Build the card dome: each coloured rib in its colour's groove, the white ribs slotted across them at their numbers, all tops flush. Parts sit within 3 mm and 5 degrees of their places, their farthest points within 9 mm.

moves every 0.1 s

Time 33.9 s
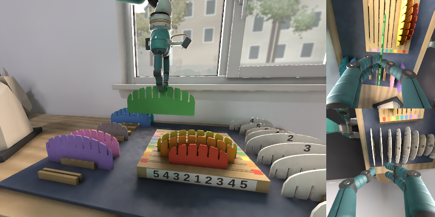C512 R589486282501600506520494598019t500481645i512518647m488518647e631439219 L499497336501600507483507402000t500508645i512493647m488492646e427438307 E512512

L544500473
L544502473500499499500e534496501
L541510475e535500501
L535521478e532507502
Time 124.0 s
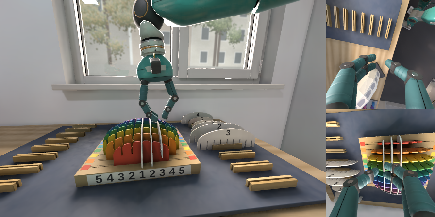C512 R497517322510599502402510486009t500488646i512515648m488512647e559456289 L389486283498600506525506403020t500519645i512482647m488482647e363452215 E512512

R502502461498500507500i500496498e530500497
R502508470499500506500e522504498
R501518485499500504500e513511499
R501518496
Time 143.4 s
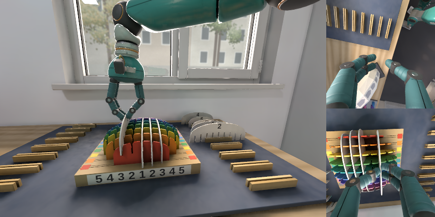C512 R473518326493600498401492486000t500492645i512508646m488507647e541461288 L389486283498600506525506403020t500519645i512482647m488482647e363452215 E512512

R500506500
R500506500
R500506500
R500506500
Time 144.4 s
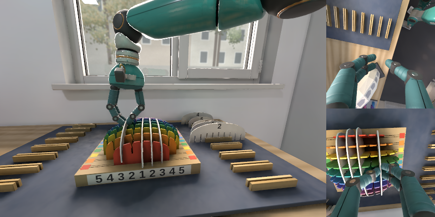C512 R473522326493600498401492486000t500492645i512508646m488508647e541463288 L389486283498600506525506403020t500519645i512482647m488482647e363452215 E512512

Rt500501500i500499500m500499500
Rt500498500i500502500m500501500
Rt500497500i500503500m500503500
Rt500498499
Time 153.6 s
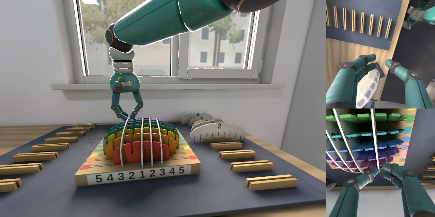C512 R469524347498598521401501487007t500487646i512511647m488512646e524464283 L389486283498600506525506403020t500519645i512482647m488482647e363451215 E512512

hold
hold
hold
R500501500
R500502500
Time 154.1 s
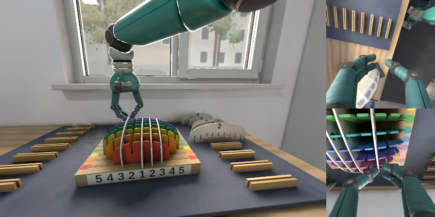C512 R469524347498598521401501486007t500487646i512511647m488512646e523464283 L389486283498600506525506403020t500519645i512482647m488482647e363451215 E512512

R500502500
R499502500t500502500
hold
hold
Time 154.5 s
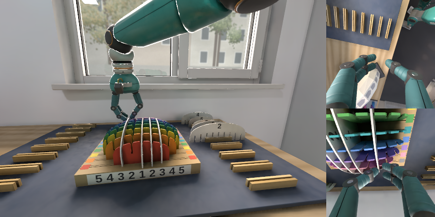C512 R468525347498598521401501486007t500487646i512511647m488512646e523464283 L389486283498600506525506403020t500519645i512482647m488482647e363451215 E512512

Rt500502499
R500500500
R502499500
R503496500499500501500
R502488500497500501500
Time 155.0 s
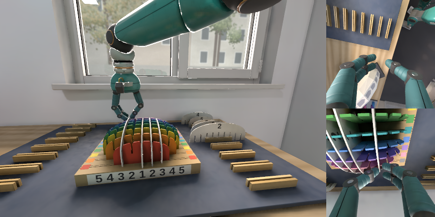C512 R469524347498598520401501486006t500489645i512511647m488512646e524464283 L389486283498600506525506403020t500519645i512482647m488482647e363451215 E512512

R501481498494499502500t500499500
R500485488492499503500
R501492479492499503500
R502498475492500503500e526497509
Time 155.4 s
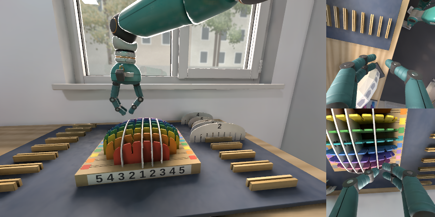C512 R469518343495599512401496486006t500488645i512511647m488512646e527461284 L389486283498600506525506403020t500519645i512482647m488482647e363452215 E512512

R502499474492500503500
R501500476492499503500
R501501481493499503500
R501500490
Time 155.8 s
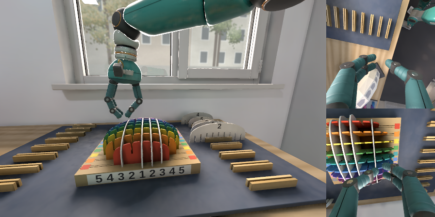C512 R470518332489599499402489486007t500488645i512511647m488512646e535462287 L389486283498600506525506403020t500519645i512482647m488482647e363452215 E512512

R500500497
hold
hold
R508492502500502500500t500494501i500506500m500505501
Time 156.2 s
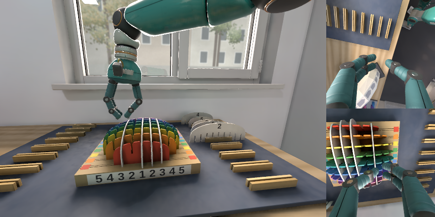C512 R470518331489599498402489486007t500488645i512511647m488512646e536462287 L389486283498600506525506403020t500519645i512482647m488482647e363452215 E512512

R517486503499504500500t500493501i500507500m500506501
R526488505499510500500t500494500m500506500
R530496506499516499500
R532499507500519499500
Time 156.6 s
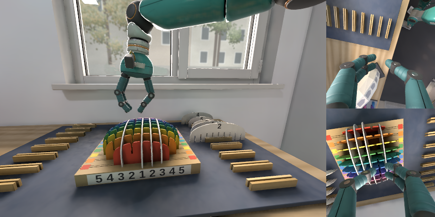C512 R479514333489599499401489500019t500481645i512518647m488517646e545460289 L389486283498600506525506403020t500519645i512482647m488482647e363452215 E512512

R533500507500520499500e531496502
R534500507499520499500
R533500507499519499500
R532501506499519500500
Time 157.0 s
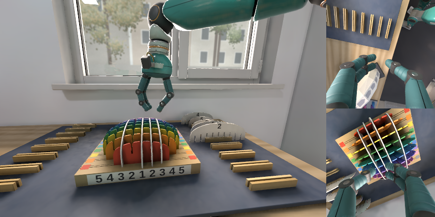C512 R494514336491600502405491529020t500481645i512518647m488518646e558459289 L389486283498600506525506403020t500519645i512482647m488482647e363452215 E512512

R533501507499519500500
R533500507499519499500
R532500507499519499500
R532501507500520499500e522496496
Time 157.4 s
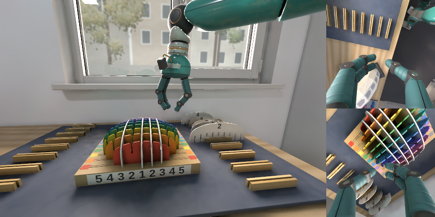C512 R508514339492600503417492555020t500481645i512518647m488518646e569460288 L389486283498600506525506403020t500519645i512482647m488482647e363452215 E512512

R532500507500519499500
R533499506499519499500
R533501506499519499500
R533501507500519499500
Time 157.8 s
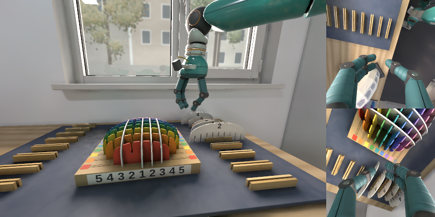C512 R521514341495600504434493575020t500481645i512518647m488518646e578458286 L389485283498600506525506403020t500519645i512482647m488482647e363451215 E512512

R532501507500519499500
R532500507499520500500
R532500507499519500500
R532500507499519499500e513496494
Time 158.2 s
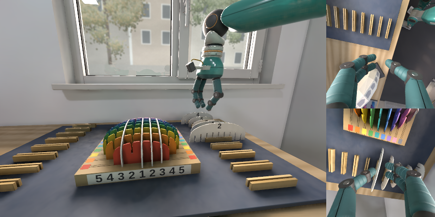C512 R537515345497600505462494592020t500481645i512518647m488518646e585459283 L389485283498600506525506403020t500519645i512482647m488482647e363451215 E512512

R531503507500519499500
R529509507500518499500
R524518505499515499500
R514524503500509500500
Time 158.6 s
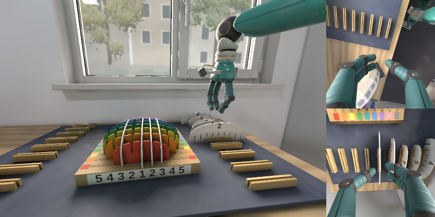C512 R549519347500600505487495599020t500481645i512518647m488518646e590460282 L389485283498600506525506403020t500519645i512482647m488482647e363451215 E512512

R506524502500503500500
R501515500
hold
hold
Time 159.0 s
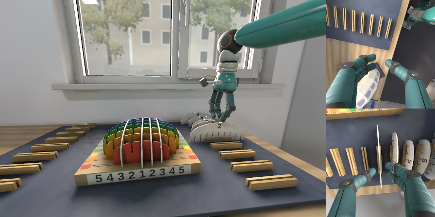C512 R550525347500600505489495599020t500481645i512518647m488518646e590463282 L389485283498600506525506403020t500519645i512482647m488482647e363451215 E512512

hold
R500506501t500505500i500494499m500496500
R500512501501500500500
R500514500i500494500m500496500
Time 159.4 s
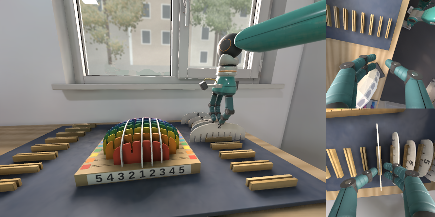C512 R550529348500600506489495599013t500485645i512514646m488515646e590465282 L389485283498600506525506403020t500519645i512482647m488482647e363451215 E512512

R501510500t500505500i500495500m500495500
R500506500t500504500i500496500
R500504500t500504500i500495500m500495500
Rt500505500i500495500m500495500
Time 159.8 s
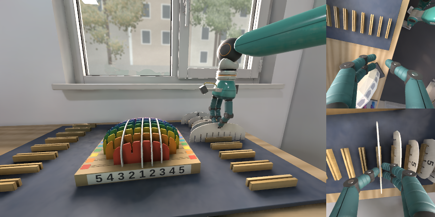C512 R551531348500600506489494599003t500489645i512509647m488510646e591466282 L389485283498600506525506403020t500519645i512482647m488482647e363451215 E512512

Ri500495500m500495500
Rt500500501i500499500m500495500
Rt500502499i500498499m500499499
R500498500t500505497i500496498m500498498
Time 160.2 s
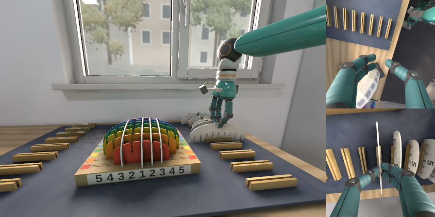C512 R551531348500600506489494599000t500490646i512507647m488508647e591466281 L389485283498600506525506403020t500519645i512482647m488482647e363451215 E512512

R500489500t500509495i500494497m500496497
R500477500t500509496i500493497m500495498e499485501
R500463500e499479500
R499452499e498476500
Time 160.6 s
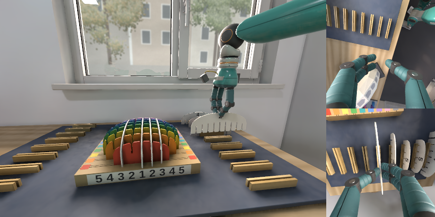C512 R550519348500600506489494599000t500492645i512507647m488508646e591461281 L389486283498600506525506403020t500519645i512482647m488482647e363451215 E512512

R495452498500498500500t500507497m500494498e495477501
R490458497500495500500e492479502
R484470496499489500500e490484502
R480480495499484500500
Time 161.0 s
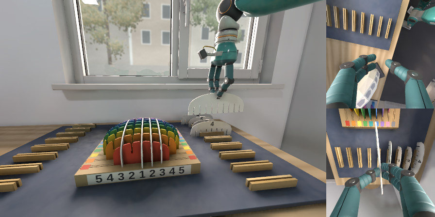C512 R545503346499600505478495597000t500492645i512507647m488508646e588452282 L389486283498600506525506403020t500519645i512482647m488482647e363451215 E512512

R476488494500481500500
R473493493500480500500
R472498493500481500500
R472499493500481500500
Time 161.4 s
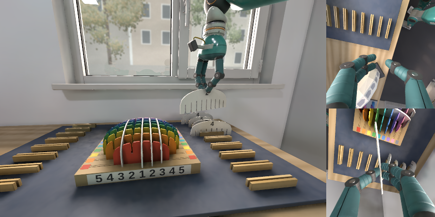C512 R534500343498600505451495587000t500492645i512507647m488508646e583451283 L389486283498600506525506403020t500519645i512482647m488482647e363451215 E512512

R473500493500481500500
R472501493500480500500
R472501493500480500500
R473500493500481500500e484497504
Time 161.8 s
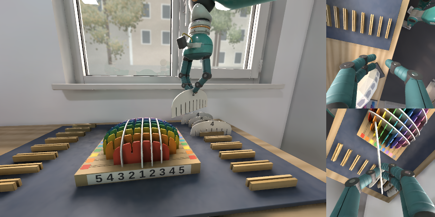C512 R522501340496600503428495569000t500492645i512507647m488508646e577452285 L389486283498600506525506403020t500519645i512482647m488482647e363451215 E512512

R472500493500481501500
R472500493500481501500
R472502493500481500500
R472500493500481500500
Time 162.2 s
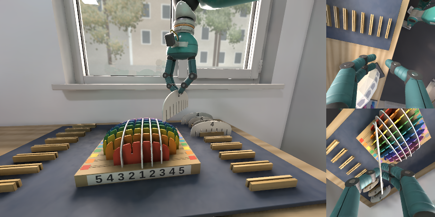C512 R509501337495600502411495546000t500492645i512507647m488508646e569452287 L389486283498600506525506403020t500519645i512482647m488482647e363452215 E512512

R472500493500481500500
R472500493500480500500
R473500493500481500500
R473501493500481500500
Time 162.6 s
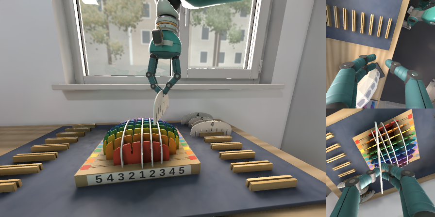C512 R497501334495600500402495518000t500492645i512507647m488508646e560452288 L389486283498600506525506403020t500519645i512482647m488482647e363452215 E512512

R472501493500481500500
R472501493500481501500
R472501493500483501500e475498500
R472502493500486500500e474497498
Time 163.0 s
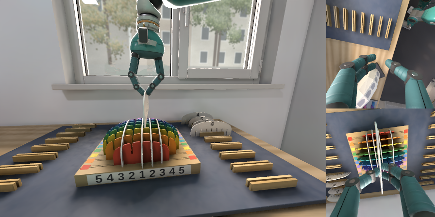C512 R485501331494600498401494491000t500492645i512507647m488508646e550452288 L389486283498600506525506403020t500519645i512482647m488482647e363451215 E512512

R474507494500491500500
R480510495
R490508498
R497503499
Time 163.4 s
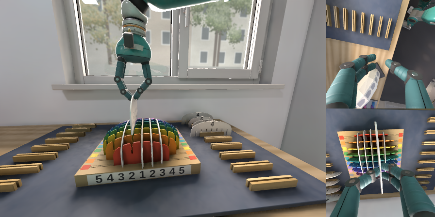C512 R478505329495600498401494486000t500492645i512507647m488508646e542454287 L389486283498600506525506403020t500519645i512482647m488482647e363452215 E512512

hold
R500500500
hold
R500500501500501502500
R501500502499503503500
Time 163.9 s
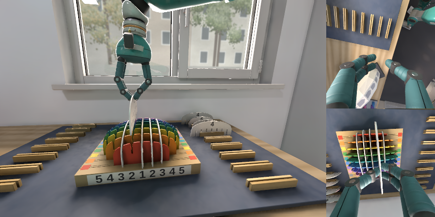C512 R478505330493600498401492487000t500492645i512507647m488508646e543454288 L389486283498600506525506403020t500519645i512482647m488482647e363452215 E512512

R502502502
R501504501
R500505500
R499506500
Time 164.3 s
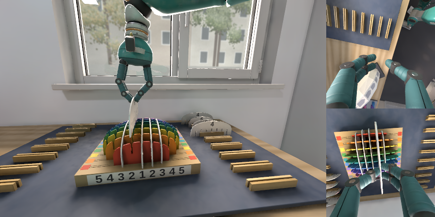C512 R478506330492600497401491489000t500492645i512507647m488508646e544455288 L389486283498600506525506403020t500519645i512482647m488482647e363452215 E512512

R500506500
R500505500
R500505500
R500505500
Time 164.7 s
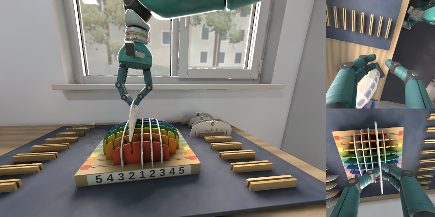C512 R478508330492600497401491489000t500492645i512507647m488508646e544457288 L389486283498600506525506403020t500519645i512482647m488482647e363452215 E512512

R500505500
R500505500
R500506500
R500505500
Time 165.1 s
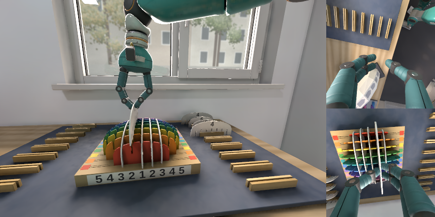C512 R478511330492600497401491489000t500492645i512507647m488508646e544458288 L389486283498600506525506403020t500519645i512482647m488482647e363452215 E512512

R500505500
R500505500
R500505500
R500505500
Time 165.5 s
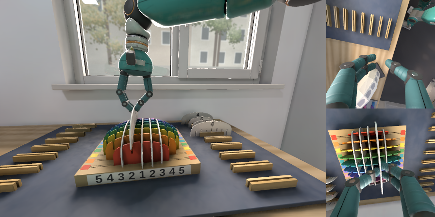C512 R478513330492600497401492489000t500492645i512507647m488508646e544459288 L389486283498600506525506403020t500519645i512482647m488482647e363452215 E512512

hold
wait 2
R500500500
R500501500
R499503499
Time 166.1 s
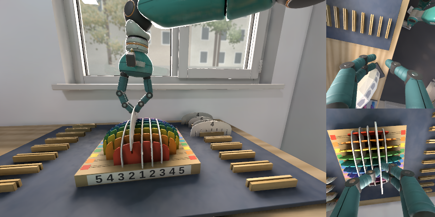C512 R478514330492600497401491489000t500492645i512507647m488508646e544460288 L389486283498600506525506403020t500519645i512482647m488482647e363452215 E512512

R499504499
R500505500
R501506500
R500506500
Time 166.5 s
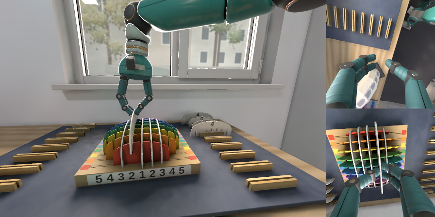C512 R478516330492600497401491489000t500492645i512507647m488508646e544461289 L389486283498600506525506403020t500519645i512482647m488482647e363452215 E512512

R500505501
R500505500
R500506500
R500506500t500506498i500493497m500493497
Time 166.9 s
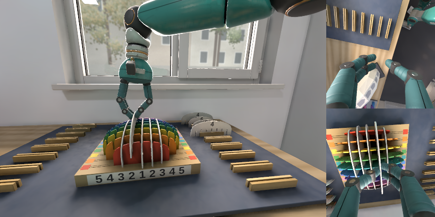C512 R478518330492600497401492489000t500492645i512507647m488508646e544462289 L389486283498600506525506403020t500519645i512482647m488482647e363452215 E512512

R500506500
R500504500
hold
hold
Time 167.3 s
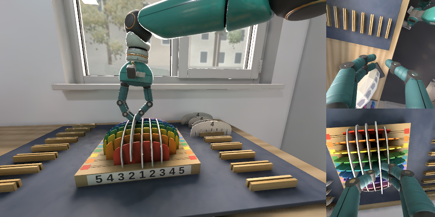C512 R478520330492600497401491489000t500491645i512507646m488507646e545463289 L389486283498600506525506403020t500519645i512482647m488482647e363452215 E512512

Rt500505498i500495498m500496498
Rt500502499i500498499m500498499
Rt500499500i500501500m500501500
Rt500498500i500502500m500502500
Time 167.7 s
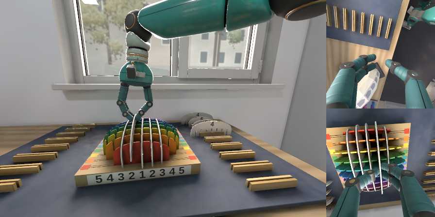C512 R478520330492600497401491489000t500490646i512507647m488508646e544463289 L389486283498600506525506403020t500519645i512482647m488482647e363452215 E512512

Rt500497500i500503500m500503500
hold
Rt500499500i500502500m500501500
hold
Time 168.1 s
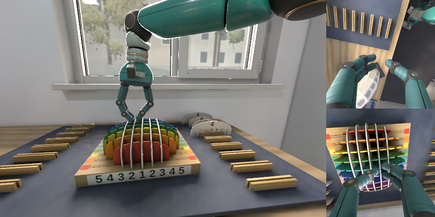C512 R478520330492600497401491489005t500488646i512510647m488511646e544463289 L389486283498600506525506403020t500519645i512482647m488482647e363452215 E512512

R500499500i500501500
R500491500m500501500
R500484500
R500487500e501489499
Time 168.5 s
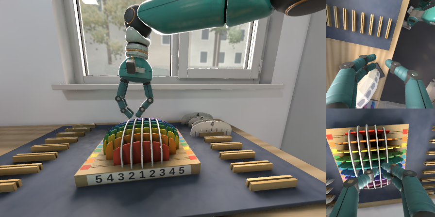C512 R478516330492600497401491489006t500488646i512511647m488511646e544462289 L389486283498600506525506403020t500519645i512482647m488482647e363452215 E512512

hold
hold
hold
R511500505500502500500t500493500i500507500m500507500
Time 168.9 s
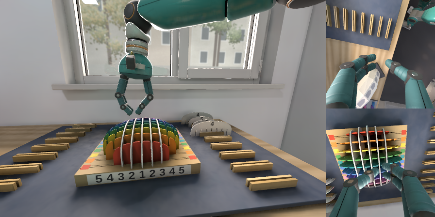C512 R478515330492600497401491489006t500488646i512511647m488511646e544460288 L389486283498600506525506403020t500519645i512482647m488482647e363452215 E512512

R522500509500504500500
R528500512500510500500
R528500512500516499500
R528500512500519499500
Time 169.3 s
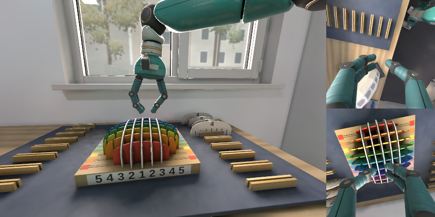C512 R489515334492600499400492503019t500481646i512517647m488518646e553460289 L389486283498600506525506403020t500519645i512482647m488482647e363452215 E512512

R528500512500519499500
R529500512500519500500
R529500512500519500500
R529500512500519499500
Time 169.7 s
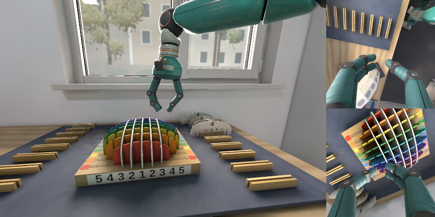C512 R502515340492600501405492532020t500481646i512518647m488518646e562460289 L389486283498600506525506403020t500519645i512482647m488482647e363452215 E512512

R528500512499519499500e514496498
R529500512499519500500
R528499513500518500500
R529500513500519499500
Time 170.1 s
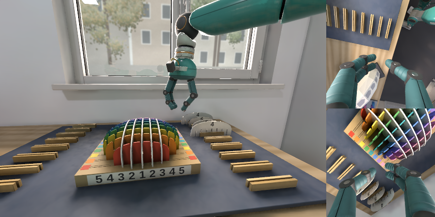C512 R514515345494600503418493557020t500481646i512518647m488518646e568460288 L389486283498600506525506403020t500519645i512482647m488482647e363452215 E512512

R528499512500519499500
R529500512500519500500
R528500512500519500500
R528500513500519499500
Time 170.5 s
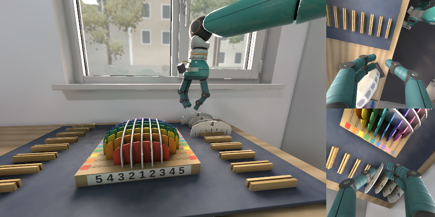C512 R527515350495600504438494578020t500481646i512518647m488518646e573460287 L389486283498600506525506403020t500519645i512482647m488482647e363452215 E512512

R528500513500519499500
R529500512500519499500
R529500512500519500500
R528502512500519500500
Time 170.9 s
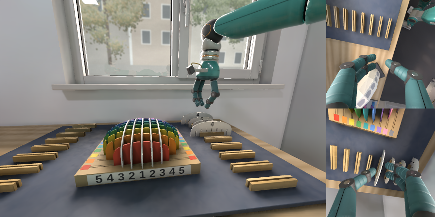C512 R539515356498600505462494593020t500481646i512518647m488518646e575460287 L389486283498600506525506403020t500519645i512482647m488482647e363452215 E512512

R527505512499519500500
R521514510499517499500e497503500
R514523507500514499500
R506527503501508499500
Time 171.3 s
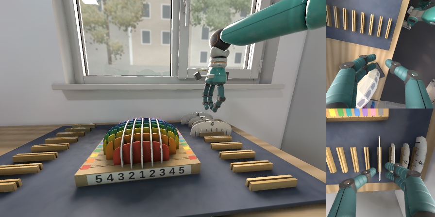C512 R548521360500600505487495599020t500481646i512518647m488518646e575462287 L389486283498600506525506403020t500519645i512482647m488482647e363451215 E512512

R502525501500503500500
R500515500
R500504500
hold
